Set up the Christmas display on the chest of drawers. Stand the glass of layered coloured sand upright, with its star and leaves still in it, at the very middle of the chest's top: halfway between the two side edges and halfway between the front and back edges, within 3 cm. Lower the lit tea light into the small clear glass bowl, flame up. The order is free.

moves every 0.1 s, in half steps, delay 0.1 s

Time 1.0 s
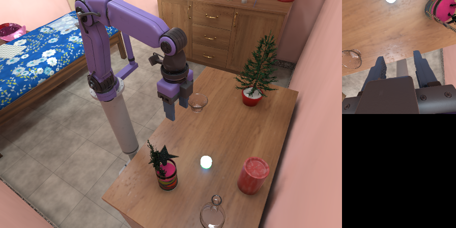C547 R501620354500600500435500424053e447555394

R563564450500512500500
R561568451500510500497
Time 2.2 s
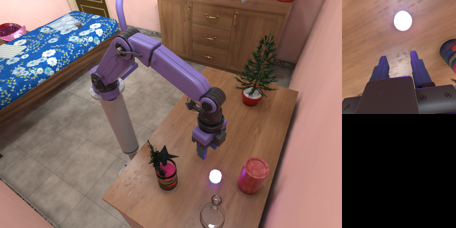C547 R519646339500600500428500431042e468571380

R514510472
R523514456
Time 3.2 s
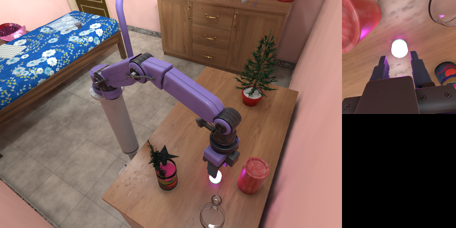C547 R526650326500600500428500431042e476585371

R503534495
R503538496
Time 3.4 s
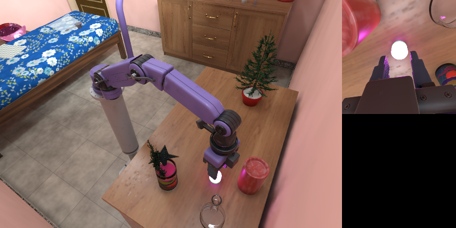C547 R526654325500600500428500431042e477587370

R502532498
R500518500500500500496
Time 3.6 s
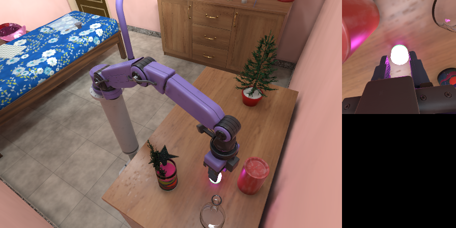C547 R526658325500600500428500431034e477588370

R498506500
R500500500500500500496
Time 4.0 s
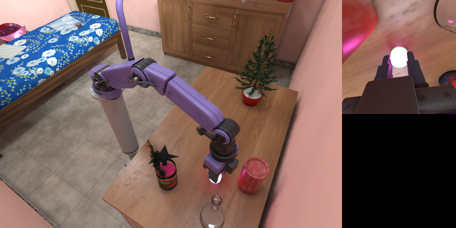C547 R526658325500600500428500431030e477588370

hold
R500500500500500500496
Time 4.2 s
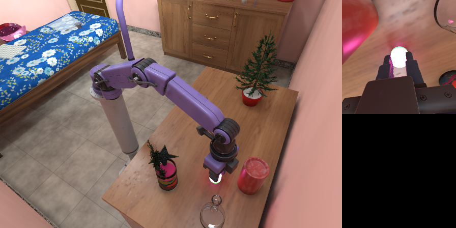C547 R526658325500600500428500431026e477588370

hold
R500500500500500500496
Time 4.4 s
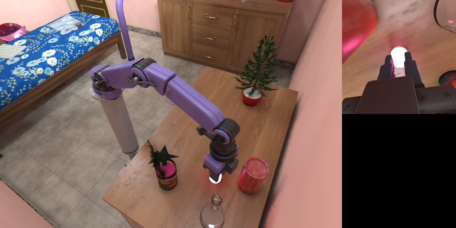C547 R526658325500600500428500431022e477588370

hold
R500500500500500500496
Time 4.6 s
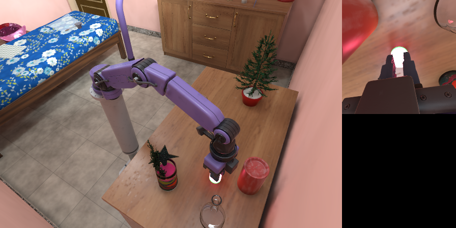C547 R526658325500600500428500431018e477588370

hold
R500500500500500500496
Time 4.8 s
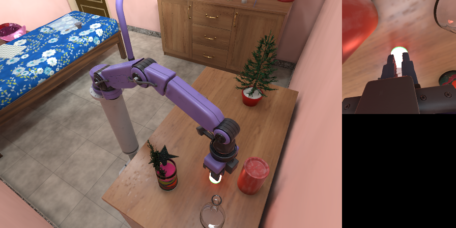C547 R526658325500600500428500431014e477588370

hold
R500500500500500500497
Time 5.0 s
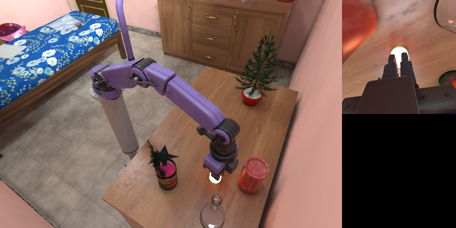C547 R526658325500600500428500431010e477588370

hold
hold
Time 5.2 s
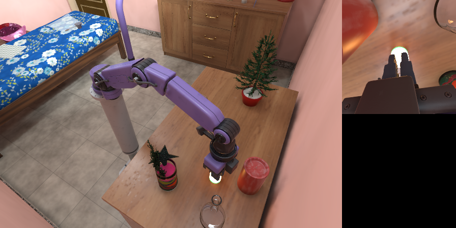C547 R526658325500600500428500431010e477588370

hold
hold
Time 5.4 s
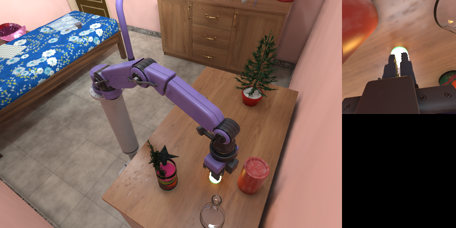C547 R526658325500600500428500431010e477588370

R499484504
R500464508
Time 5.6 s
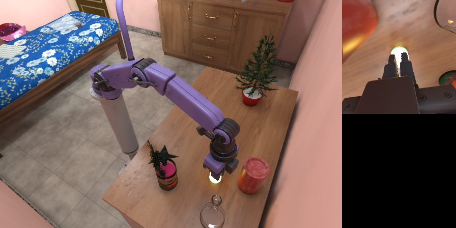C547 R526657325500600500428500431010e477588370

R500448518500502500500
R496438530500506500500
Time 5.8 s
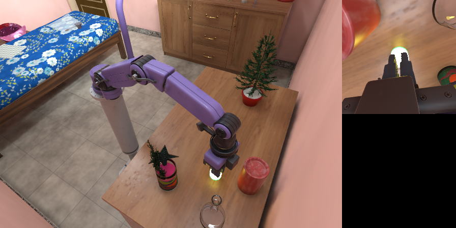C547 R526651327500600500427500431010e476585372

R494448550500512500500e477452530
R493464566500516500500
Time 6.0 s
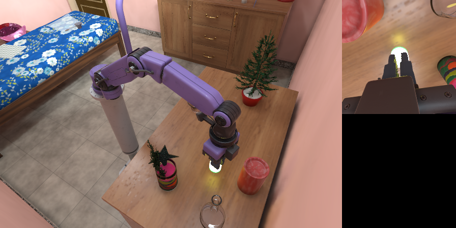C547 R526645333500600500424500434010e474579375

R492480580500522500500
R491492594502528500500
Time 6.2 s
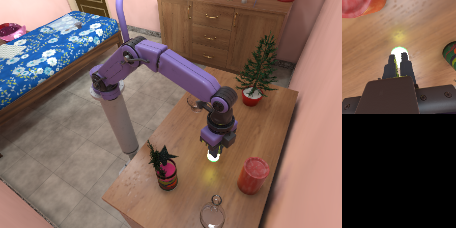C547 R525642341500600499419500441010e471573381

R490496600502530500500
R490498600500528500500
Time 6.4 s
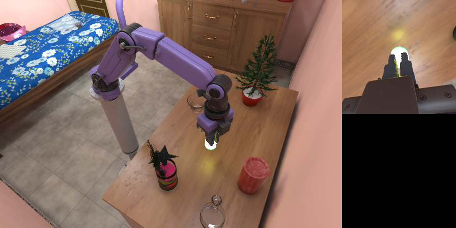C547 R523642352500600500413500451010e468567387

R490498600500528500500
R490498600502530500500
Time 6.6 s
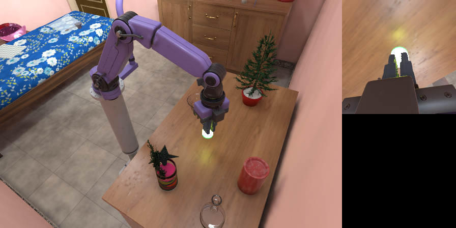C547 R522642364500600499408500460010e466563393

R490498600502530500500
R492498600500528500500
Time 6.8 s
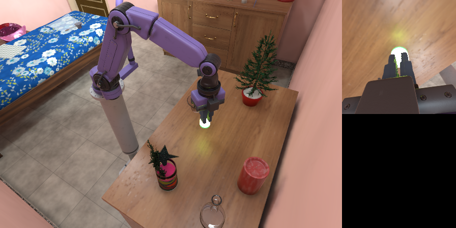C547 R521642375500600500404500471010e463559399

R490498600500528500500
R490498600502530500500
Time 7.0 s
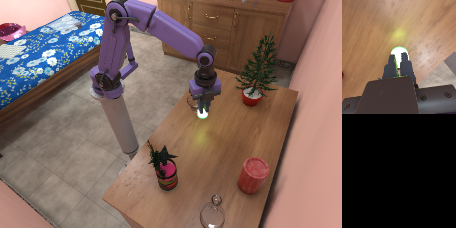C547 R519641389500600500401500484010e461557405

R491498592502528500500
R491498582500524500500
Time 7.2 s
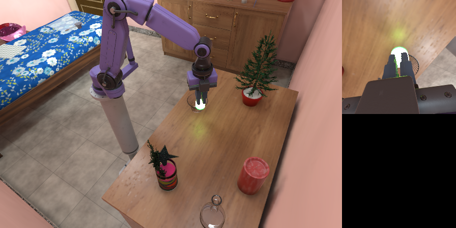C547 R519641396500600500400500492010e459555410

R493500562500518500500
R496500540502512500500
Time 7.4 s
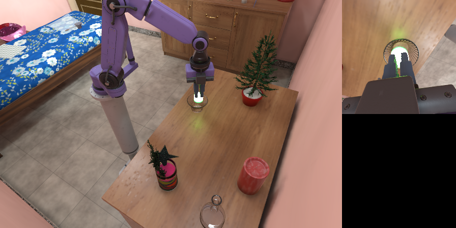C547 R518641405500600500400500501010e458554413

R498500518
hold
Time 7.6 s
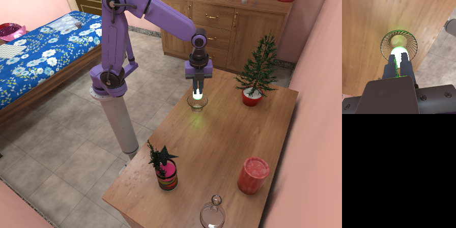C547 R518641406500600500400500502010e458553414

R500500500
hold
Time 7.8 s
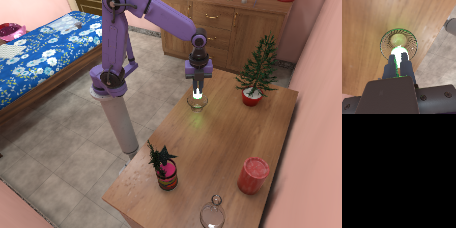C547 R518641406500600500400500502010e458554414

R500502498
R499514494
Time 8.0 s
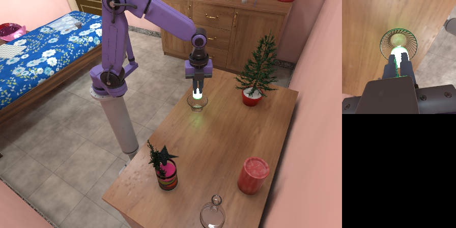C547 R518641406500600500400500502010e458554414

R498528489
R500542490
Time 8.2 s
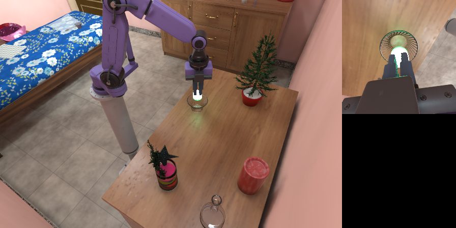C547 R517644405500600500400500502010e459554413

R499550494
R499544496
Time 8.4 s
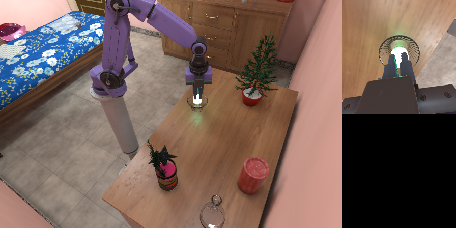C547 R517650404500600500400500502010e462555412

R500536498
R500526500
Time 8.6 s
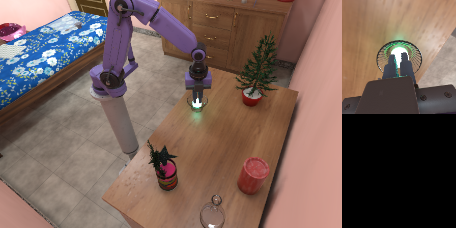C547 R517655404500600500400500502010e464556412

R500518500500502500511
R500510500
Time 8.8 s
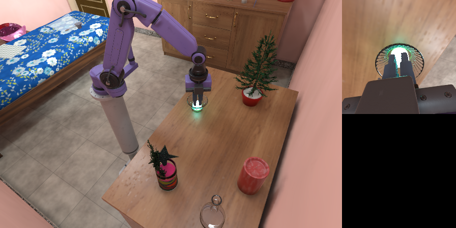C547 R517656404500600500400500503010e465557412

hold
hold
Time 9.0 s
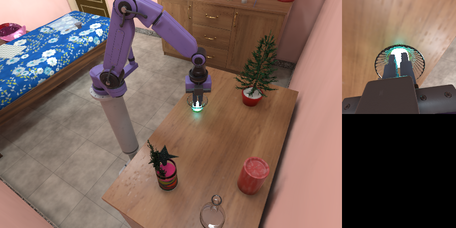C547 R517656404500600500400500503014e466557412

hold
hold
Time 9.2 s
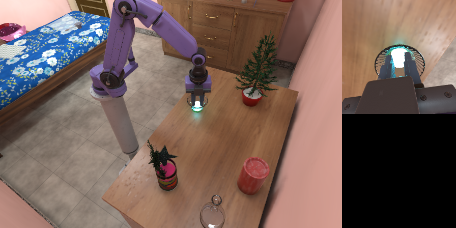C547 R517657404500600500400500503021e466557412

hold
hold
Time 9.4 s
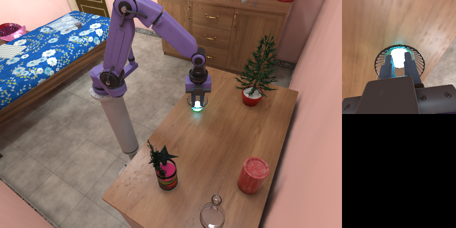C547 R517657404500600500400500503021e466557412

R500480500
R500460500
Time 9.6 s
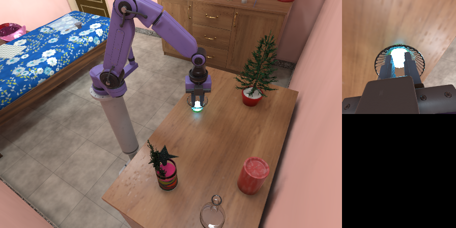C547 R517654404500600500400500503021e465556412

R499452496498500500500
R496454489494500501507
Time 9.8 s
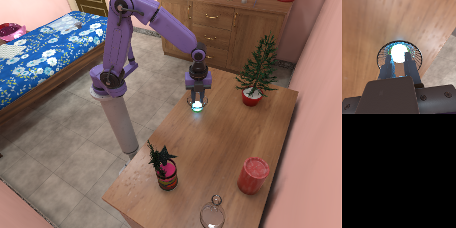C547 R517650403500600500400500503021e462555412

R489470475487502501500
R484490460479502504516
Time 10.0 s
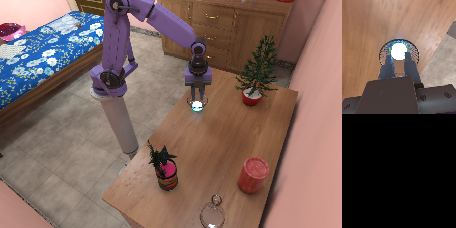C547 R516646400500600493400500504037e459554413

R477500444471504504500e491500496
R473502435467504503509
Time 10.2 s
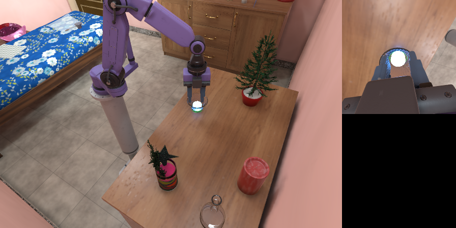C547 R513646393498598481400499505046e458554412

R470502428464504505500
R470502428462504504509
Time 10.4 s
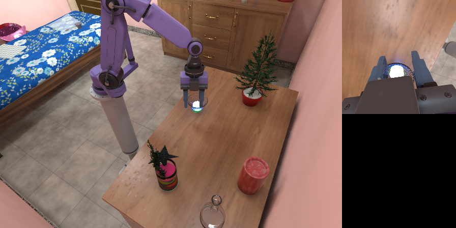C547 R510646385496595468400498507055e457554412

R470500428462506504500
R470500428462506504509
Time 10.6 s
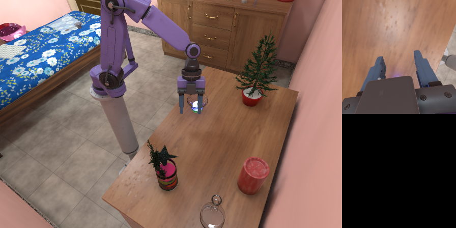C547 R507646379494591458400498509055e457554412

R470500428462504504500
R469498430462504504509
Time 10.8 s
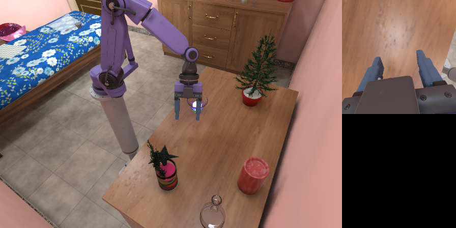C547 R503646369491581443401497512073e458554411

R469498430462506504500
R469496430462506504509
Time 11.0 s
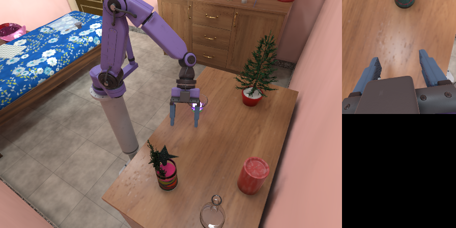C547 R500646361488572432401498514082e460555410

R469496430462504504500
R471496433462504504508
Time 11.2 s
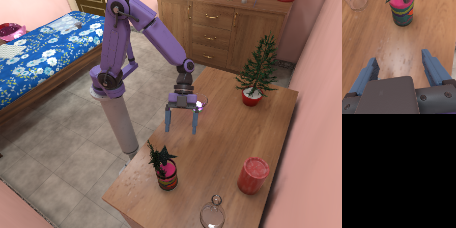C547 R496645353486561422401498516090e463557408

R473496435464504505500
R474498439467504503504
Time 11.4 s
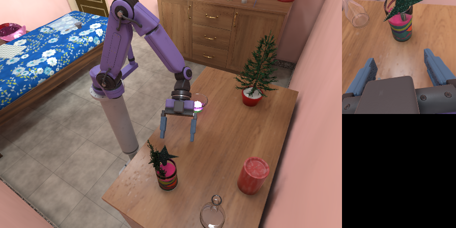C547 R494645348484553417402498518090e466559405

R475506442473504503500
R480516449481502502500
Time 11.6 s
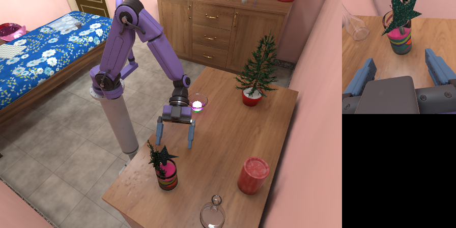C547 R491646340482542411402500519094e469562401

R486522458489502502500
R492524470
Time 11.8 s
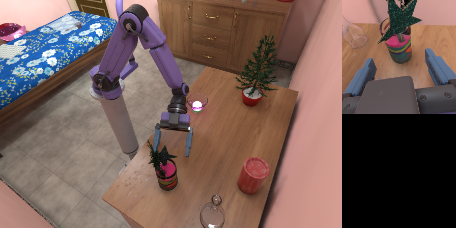C547 R490648337482539410402500520094e472565398

R497516485
hold
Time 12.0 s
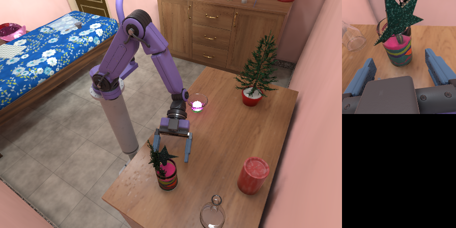C547 R489650335481539410402500520094e473567396

hold
hold
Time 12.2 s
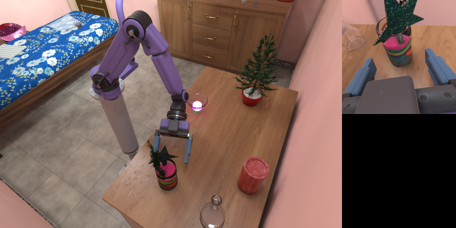C547 R489650335481539410402500520094e473567396

R495500483
R491500463
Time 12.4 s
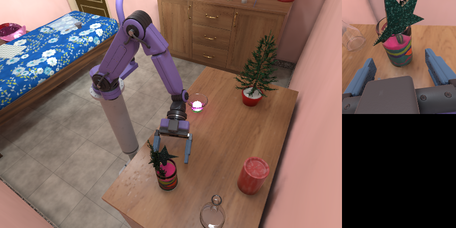C547 R488650332481539410402500520094e472567395

R489502453
R488502449
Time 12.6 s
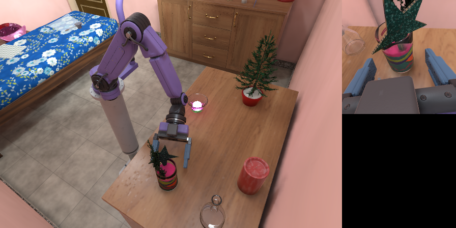C547 R488650328481539410402500520094e471568392

R491500455
R493500466
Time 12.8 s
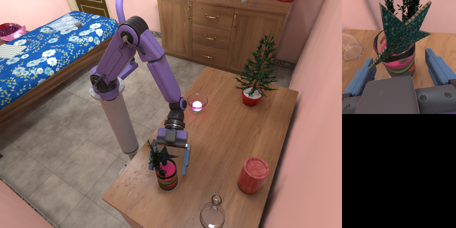C547 R486650323481539410402500520094e469568389

R497500483
hold
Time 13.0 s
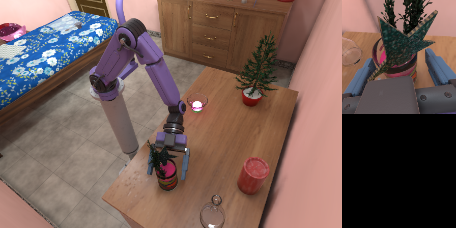C547 R486650320481539410402500520094e469569387

R500498500
R500498500500500500460
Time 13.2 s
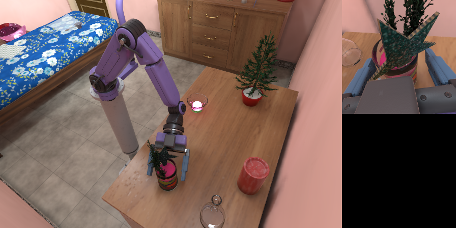C547 R486650320481539410402500520094e469569387

R500500500500500500460
R500500500500500500460
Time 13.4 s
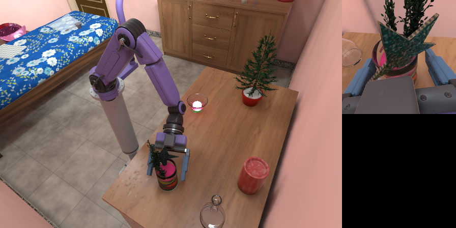C547 R486650320481539410402500520094e469568387

hold
hold
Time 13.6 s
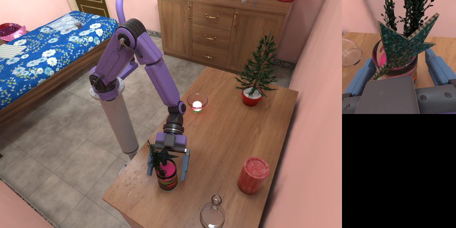C547 R486650320481539410402500520064e468568387

R500502500500500500460
R500502500500500500490
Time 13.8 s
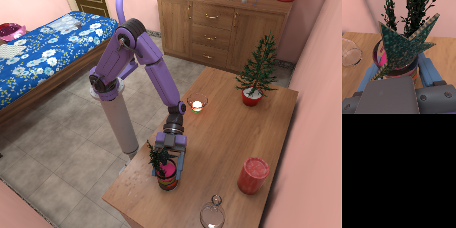C547 R486650320481539410402499520063e469569387

R500502500500500500490
R500502500500500498490
